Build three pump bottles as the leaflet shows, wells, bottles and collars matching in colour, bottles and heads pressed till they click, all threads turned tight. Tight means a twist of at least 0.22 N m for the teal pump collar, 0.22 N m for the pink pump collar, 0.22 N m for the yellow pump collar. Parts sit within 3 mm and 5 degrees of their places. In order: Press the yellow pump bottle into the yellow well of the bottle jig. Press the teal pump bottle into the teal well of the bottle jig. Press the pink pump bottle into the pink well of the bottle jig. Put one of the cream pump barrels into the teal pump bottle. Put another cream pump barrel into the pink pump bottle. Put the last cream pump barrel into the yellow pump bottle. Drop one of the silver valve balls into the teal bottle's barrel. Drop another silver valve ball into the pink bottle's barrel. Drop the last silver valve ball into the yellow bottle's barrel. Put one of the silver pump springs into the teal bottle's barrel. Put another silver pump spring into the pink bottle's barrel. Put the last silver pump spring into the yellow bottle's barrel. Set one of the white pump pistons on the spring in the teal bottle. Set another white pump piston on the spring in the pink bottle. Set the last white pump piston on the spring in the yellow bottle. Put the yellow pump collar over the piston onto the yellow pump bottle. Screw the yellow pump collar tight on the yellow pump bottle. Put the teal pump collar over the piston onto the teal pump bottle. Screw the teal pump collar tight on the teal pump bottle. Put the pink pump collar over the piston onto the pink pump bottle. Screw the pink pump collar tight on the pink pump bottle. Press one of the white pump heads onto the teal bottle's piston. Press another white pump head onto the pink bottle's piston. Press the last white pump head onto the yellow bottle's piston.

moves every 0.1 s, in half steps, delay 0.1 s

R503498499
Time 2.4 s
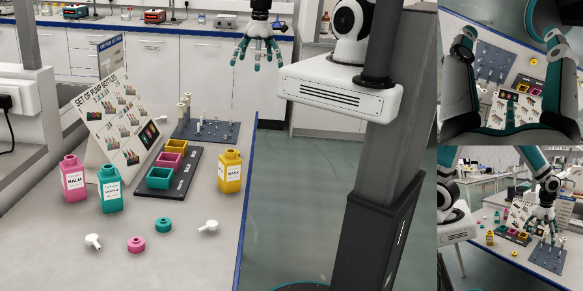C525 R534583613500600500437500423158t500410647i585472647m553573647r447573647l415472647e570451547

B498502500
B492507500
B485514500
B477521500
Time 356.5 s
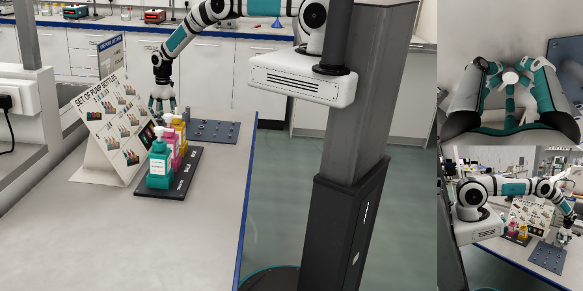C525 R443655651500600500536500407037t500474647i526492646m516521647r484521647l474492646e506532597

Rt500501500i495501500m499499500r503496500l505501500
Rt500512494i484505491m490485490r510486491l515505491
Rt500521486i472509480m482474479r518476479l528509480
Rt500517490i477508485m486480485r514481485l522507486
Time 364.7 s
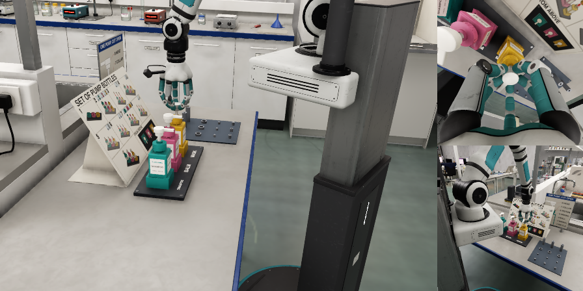C525 R465612570500600501542499591025t500480646i520493646m512517646r488516646l481494645e517463555

Rt500500499m500500499r500500499
R503500499t500500499i500500499m500500499r500500499l500500499
Rt500497500i502499500m501502500r499502500l498499500
Rt500493500i507498500m504505500r496506500l493498500
Rt500492500i508498500m505506500r495507500l492497500
Rt500495500i505499500m504504500r497505500l494498500
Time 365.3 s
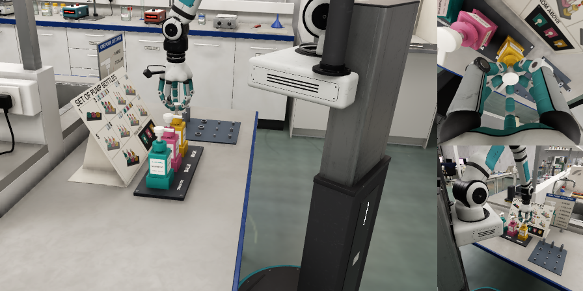C525 R465613570500600501542499591031t500476646i523492646m514520646r486519646l479493646e517464554

Rt500498501r499502501l497499501
hold
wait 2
R504494502
R504474502
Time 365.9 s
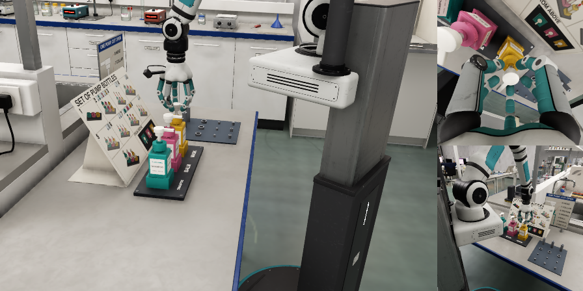C525 R465613570500600501542499591044t500470647i529491646m518524646r483524647l471490647e517464554

R504450500
R508434498
R515430497
R532432492
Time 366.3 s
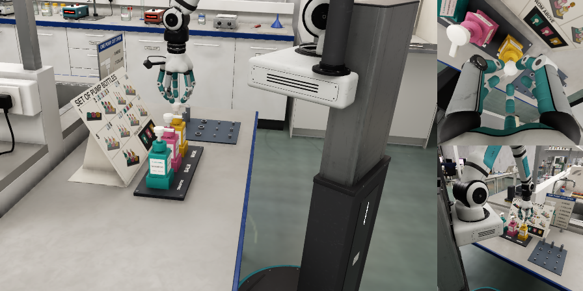C525 R465605570500600501542499591044t500470647i529491646m518524646r483524647l471490647e524458553

R548438487
R565448481
R576454477498500499500
R579458476
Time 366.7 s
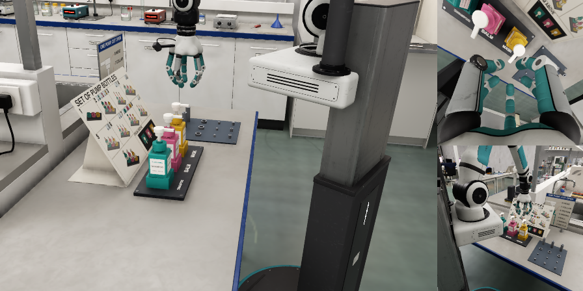C525 R475590567500600501542499591044t500470647i529491646m518524646r483524647l471490647e539450548

R576462477
R564468482
R547476489
R523488494
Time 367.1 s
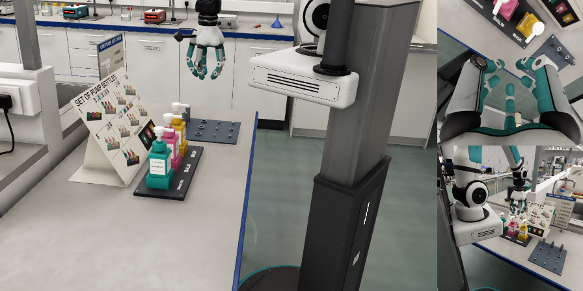C525 R491581563500600500542500591044t500470647i529491646m518524646r483524647l471490647e557444543

R508496498
hold
hold
hold
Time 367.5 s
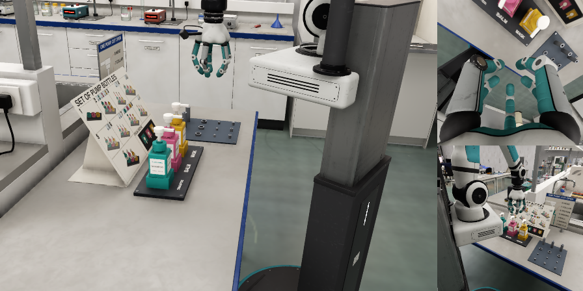C525 R494580562500600500542500591044t500470647i529491646m518524646r483524647l471490647e561443541

hold
hold
hold
hold
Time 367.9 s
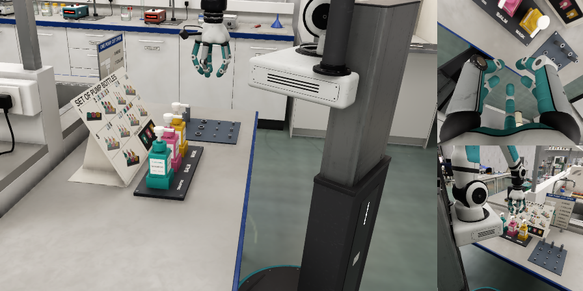C525 R494580562500600500542500591044t500470647i529491646m518524646r483524647l471490647e561443542

hold
hold
hold
hold
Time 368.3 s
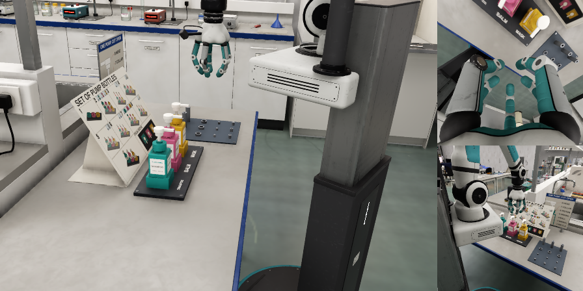C525 R494580562500600500542500591044t500470647i529491646m518524646r483524647l471490647e561443542

done
